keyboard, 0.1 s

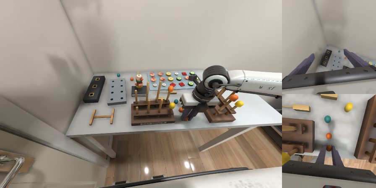R 234 444 239, 0 100 -1, 100 0 1, 23. L -216 -24 441, -30 82 49, 85 0 52, 128. Camera 459, 0 74 68, 100 0 0

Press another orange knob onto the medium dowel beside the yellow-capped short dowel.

R> r5 x23
